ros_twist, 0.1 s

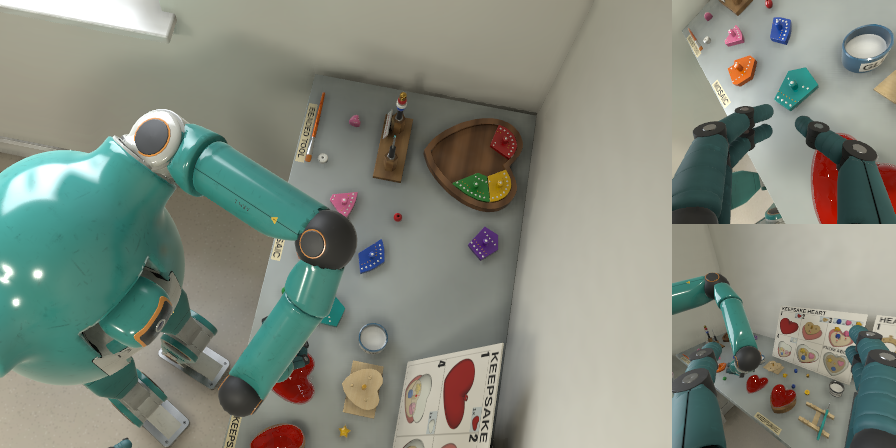R 365 -201 378, 50 86 -7, 86 -51 -1, 126, tips 0 -75 146, 12 74 147, -12 74 147. L 335 175 70, -11 71 -69, 89 -24 -38, 22, tips 0 20 145, 12 -19 147, -12 -19 146. Base. Camera 601 -98 1592, -21 30 -93, 79 61 2

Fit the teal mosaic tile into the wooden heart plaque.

right_twist: {linear: {x: 0.000, y: 0.000, z: 0.000}, angular: {x: 0.00, y: 0.00, z: 0.00}}
right_gripper: {position: 0.126}
right_thumb: {thumb_x: 0.000, thumb_y: 0.000, thumb_z: 0.000}
right_index: {index_x: 0.000, index_y: 0.000, index_z: 0.000}
right_middle: {middle_x: 0.000, middle_y: 0.000, middle_z: 0.000}
left_twist: {linear: {x: 0.024, y: 0.133, z: -0.011}, angular: {x: 0.00, y: 0.00, z: 0.00}}
left_gripper: {position: 0.023}
left_thumb: {thumb_x: 0.000, thumb_y: 0.000, thumb_z: 0.000}
left_index: {index_x: 0.000, index_y: 0.000, index_z: 0.000}
left_middle: {middle_x: 0.000, middle_y: 0.000, middle_z: 0.000}
cmd_vel: {linear: {x: 0.000, y: 0.000}, angular: {z: 0.00}}
